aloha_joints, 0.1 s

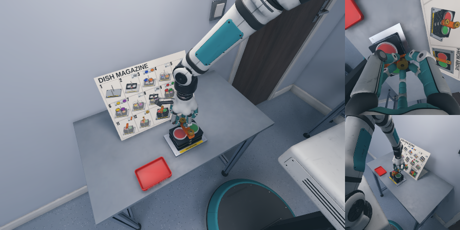R joints -38 44 102 0 34 109, 483 328 113, 0 0 -100, 32 -95 0, 31, tips 0 -23 146, 23 -8 147, 14 19 147, -13 19 146, -22 -7 146. Torso joints 805. Base. Camera 105 537 687, 57 -24 -78, -39 -92 0
[-0.658, 0.768, 1.780, 0.000, 0.589, 1.901, 0.20, 0.000, -0.023, 0.146, 0.023, -0.008, 0.147, 0.014, 0.019, 0.147, -0.013, 0.019, 0.146, -0.022, -0.007, 0.146, 0.805, 0.000, 0.000, 0.000]

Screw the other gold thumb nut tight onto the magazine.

[-0.658, 0.767, 1.782, 0.002, 0.588, 1.464, 0.21, 0.000, -0.024, 0.146, 0.024, -0.008, 0.148, 0.015, 0.019, 0.146, -0.014, 0.020, 0.146, -0.024, -0.008, 0.146, 0.805, 0.000, 0.000, 0.000]
